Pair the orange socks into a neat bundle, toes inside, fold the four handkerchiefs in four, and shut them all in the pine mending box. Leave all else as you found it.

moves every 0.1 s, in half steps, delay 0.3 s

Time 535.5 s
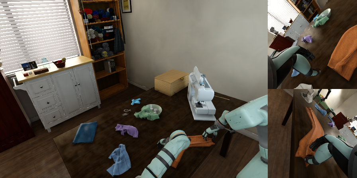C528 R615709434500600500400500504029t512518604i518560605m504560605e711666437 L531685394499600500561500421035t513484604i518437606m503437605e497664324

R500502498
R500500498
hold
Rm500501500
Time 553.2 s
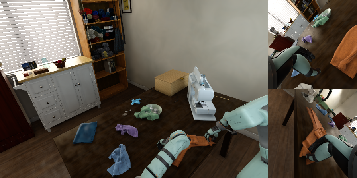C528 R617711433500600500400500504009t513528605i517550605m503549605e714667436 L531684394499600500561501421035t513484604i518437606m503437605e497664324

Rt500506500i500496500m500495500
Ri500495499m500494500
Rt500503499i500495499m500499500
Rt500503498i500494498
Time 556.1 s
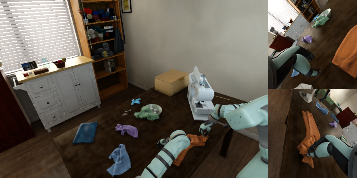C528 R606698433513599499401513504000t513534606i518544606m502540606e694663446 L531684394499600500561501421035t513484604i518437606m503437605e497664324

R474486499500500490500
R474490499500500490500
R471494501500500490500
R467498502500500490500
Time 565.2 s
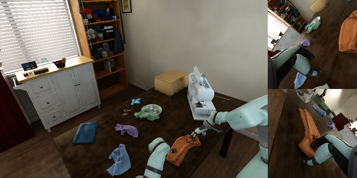C528 R597709435500600500400500503040t512513605i518565606m504566605e692676444 L515684387500600500530500405035t513484604i518437606m503437605e499678305

R502500498
hold
hold
Ri500501499
hold
R500500500
Ri501500500m499501501
R500502498
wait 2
Rm500502501
hold
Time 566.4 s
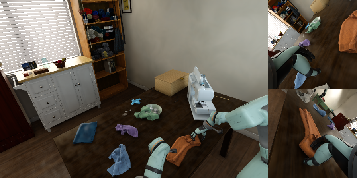C528 R596710435499600500400499503040t512513605i518565605m503565605e692677444 L515684387500600500530500405035t513484604i518437606m503437605e499678305

hold
Rt500504500i500497501m500497501
R500502500t500505500i500496500m500495500
R498502500t500505500i500496500
R496502499t500505500i500495500m500495500
Rt500505500i500496500m500495500
R498500500t500505500i500496500m500495500
R498500500t500505500i500495500m500495500
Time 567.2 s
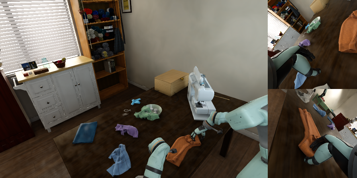C528 R596710435499600500400499503032t513517605i518562605m503561605e692677444 L515684387500600500530500405035t513484604i518437606m503437605e499678306

R498502500t500505500m500495500
R498502500t500505500i500496500m500496500
R498502500t500505500i500495500m500496500
R498502500t500505499m500496500
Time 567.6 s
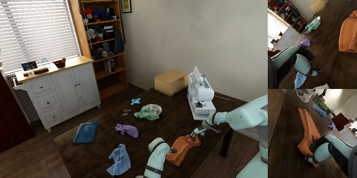C528 R595709435499600500400499503021t513523605i518557605m503556605e690677444 L515684387500600500530500405035t513484604i518437606m503437605e499678305

R496502499t500506499i500495500m500496500
R496502499i500495500m500496501
R498504500t500504500i500495500m500496500
R498504500t500504500i500494500m500495500
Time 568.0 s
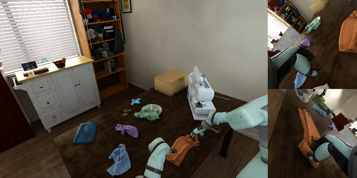C528 R594710435499600500400499503012t513528605i518553605m503552605e689677444 L515684387500600500530500405035t513484604i518437606m503437605e499678305

R498502500t500505500i500494500m500495500
R498504500t501506499i500493499m500495500
R500504500t501503499i500493499m500495500
Ri500495499m500494500
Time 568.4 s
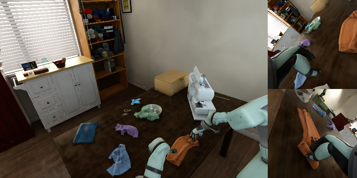C528 R592709435499600500400499503005t512529605i518547606m503547605e688678444 L515684387500600500530500405035t513484604i518437606m503437605e499678306

Rt501510497m501498499
Rt501516496i499493497m501498498
R504502501t502521493i499489495m501496497
hold
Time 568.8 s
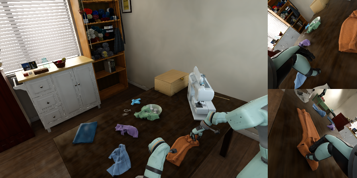C528 R592709435499600500400499503004t512527606i518544606m503543606e687678445 L515684387500600500530500405035t513484604i518437606m503437605e499678306

hold
R498488500500498498500i498489496
R494480497501498494500
R493474497501498494500
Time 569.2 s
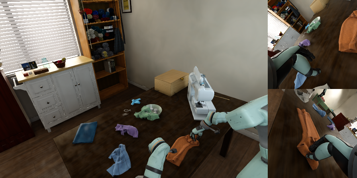C528 R592709435500600500400500503003t512529605i519544606m504544605e687678445 L515684387500600500530500405035t513484604i518437606m503437605e499678306

R490470498501496494500
R490470498500494492500
R490474498500494492500
R488478498501494494500
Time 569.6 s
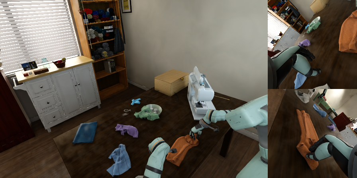C528 R591705435503600500400503502002t512529605i517544606m504544605e684675446 L515684387500600500530500405035t513484604i518437606m503437605e499678306

R486480497501492494500
R487482495501488494500
R487482495501488494500
R486482497501490494500
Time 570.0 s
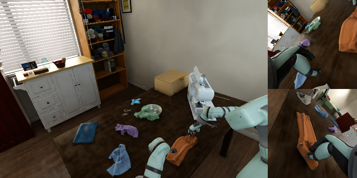C528 R588700435509600501400509497002t512529605i517544606m504544605e679670448 L515684387500600500530500405035t513484604i518437606m503437605e499678305

R485482495501490494500
R485484495501488494500
R484486497501488494500
R486488497501490496500
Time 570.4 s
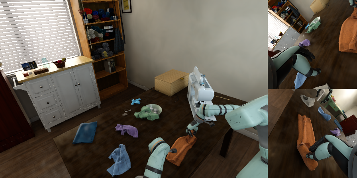C528 R585697434514599502402514488002t512529605i517544606m504544605e672667449 L515684387500600500530500405035t513484604i518437606m503437605e499678305

R487488495503490496500
R487490495503490494500
R487492495501490494500
R487494495501490496500
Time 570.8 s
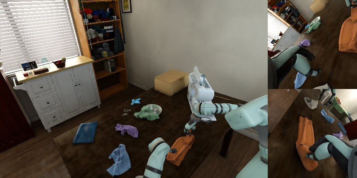C528 R581695434518598504404518480002t512529605i517544606m504544605e666665450 L515684387500600500530500405035t513484604i518437606m503437605e499678305

R489494496501492496500
R489494496501494496500
R491496496501494496500
hold
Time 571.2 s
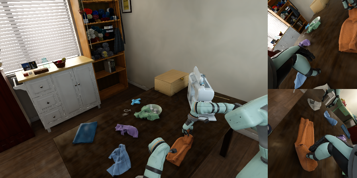C528 R578694433521597507406523473002t512530605i517544606m504544605e660663449 L515684387500600500530500405035t513484604i518437606m503437605e499678305

R500498498500498500500
hold
hold
R502496500
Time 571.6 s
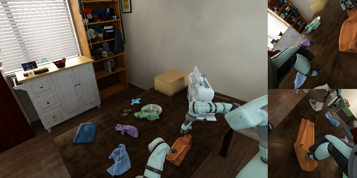C528 R576693433524597508408525470002t512530605i517544606m504544605e656662449 L515684387500600500530500405035t513484604i518437606m503437605e499678305

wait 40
R498496498500498498500
R495496495502494498500
R493496493502492498500
R493494495501492496500
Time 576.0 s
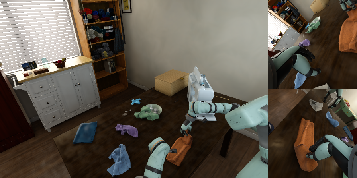C528 R576693433523597508408525469002t512530605i517544606m504544605e656662449 L515684387500600500530500405035t513484604i518437606m503437605e499678305

R493494495501492496500
R491496492503490496500
R491496492503490496500
R491496492503490496500
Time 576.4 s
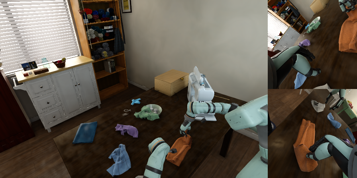C528 R574693432525596510410527465002t512530605i517544606m504544605e653661448 L515684387500600500530500405035t513484604i518437606m503437605e499678305

R490496490503490496500
R488496489503490494500
R488496489503490494500
R488498489503488496500
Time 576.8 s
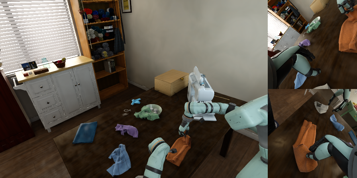C528 R571693431528595514414531459002t513530605i517544606m504544605e649660447 L515684387500600500530500405035t513484604i518437606m503437605e499678305

R488500488503488496500
R489500486503490494500
R489502486505490495500
R491506486505488495500
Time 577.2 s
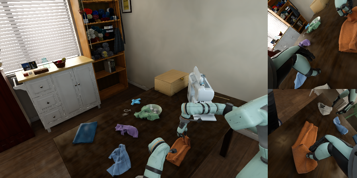C528 R568693429530594518419535452002t513530605i517544606m504544605e643658446 L515684387500600500530500405035t513484604i518437606m503437605e499678305

R489508484503488496500
R489508484503490496500
R491508484505490495500
R493510484505490495500
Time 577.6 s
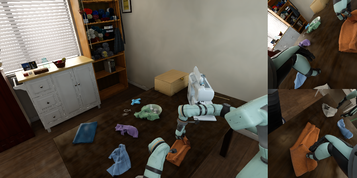C528 R565694426533592523425540447002t513530605i517544606m504544605e637658443 L515684387500600500530500405035t513484604i518437606m503437605e499678305

R493512484505490497500
R492512486505492495500
R494512489505492495500
R494514487505492497500
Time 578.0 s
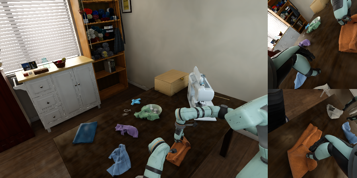C528 R563697423534590528431544442001t513530605i517544606m504544605e632658441 L515684387500600500530500405035t513484604i518437606m503437605e499678305

R494514489505494497500
R494514489505494495500
R496514489505494495500
R498512491505494497500
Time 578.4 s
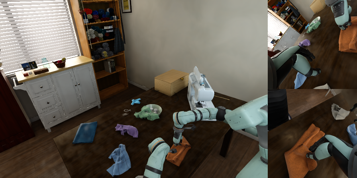C528 R560700420535587534437549440001t513530605i517544606m504544605e628659438 L515684387500600500530500405035t513484604i518437606m503437605e499678305

R501506496
hold
hold
hold
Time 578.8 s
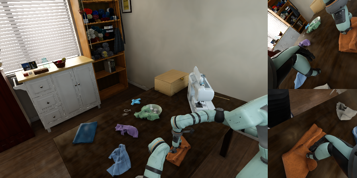C528 R559704418537584539442553439001t513530605i517544606m504544605e625660436 L515684387501600500530500405035t513484604i518437606m503437605e499678305

Rt501516495i500491496m500497498
Rt500506497i500502499m500504499
Rt500494499i500510500m500511500
Rt500490499i500513499m500512500
Rt500488500i500512499m500510500
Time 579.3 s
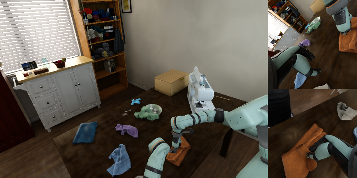C528 R559704418537584539442554439001t513530605i518544606m504544605e625660436 L515684387500600500530500405035t513484604i518437606m503437605e499678305

Rt500493500i500506499m500505500
Ri500502500
hold
hold
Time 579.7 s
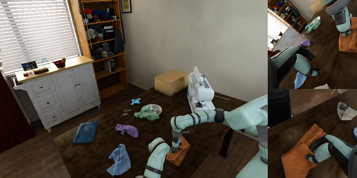C528 R559704418537584539442554439021t513523604i518557605m504556605e625660436 L515684387501600500530500405035t513484604i518437606m503437605e499678305

hold
Rt500501500
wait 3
R502478498495504505500
R500458498490508510500
R502452498487510514500
R504456501485510513500
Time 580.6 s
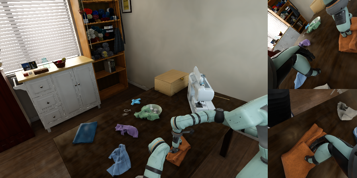C528 R559704418537584539442554439025t513521604i518559605m504558605e625660436 L515684387501600500530500405035t513484604i518437606m503437605e499678305

R507464503489514512500e520504512
R511470508494520511500
R518472514494524511500
R525472519494524511500
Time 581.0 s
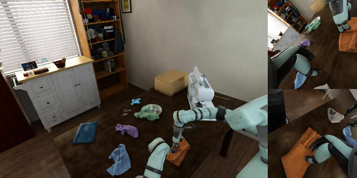C528 R559696418531591529433542439025t513521604i518559605m504558605e628658439 L515684387500600500530500405035t513484604i518437606m503437605e499678305

R532474526493526513500
R537476530491526513500
R542478535491526513500
R546480537493528513500
